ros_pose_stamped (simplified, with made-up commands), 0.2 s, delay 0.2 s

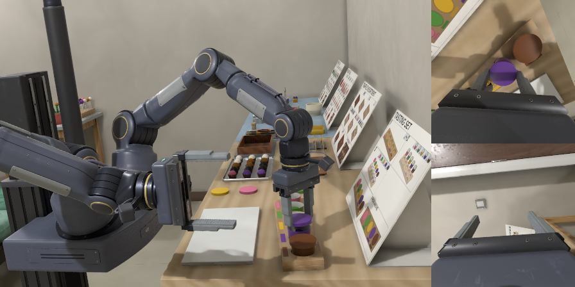R 460 -391 260, 100 -8 0, 0 0 -100, 110. L 558 -63 79, 0 0 -100, -64 -76 0, 60. Base. Camera 626 -1135 520, -22 95 -22, 97 21 -9
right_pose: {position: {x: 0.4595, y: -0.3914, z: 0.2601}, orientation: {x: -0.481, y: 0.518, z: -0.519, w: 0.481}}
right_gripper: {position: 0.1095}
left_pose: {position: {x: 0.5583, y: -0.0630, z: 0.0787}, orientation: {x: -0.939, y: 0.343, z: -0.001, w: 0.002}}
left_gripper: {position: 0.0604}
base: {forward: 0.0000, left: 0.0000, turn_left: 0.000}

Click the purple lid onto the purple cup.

right_pose: {position: {x: 0.4594, y: -0.3911, z: 0.2604}, orientation: {x: -0.481, y: 0.518, z: -0.519, w: 0.481}}
left_pose: {position: {x: 0.5575, y: -0.0618, z: 0.0562}, orientation: {x: -0.940, y: 0.342, z: 0.001, w: 0.001}}
left_gripper: {position: 0.0513}
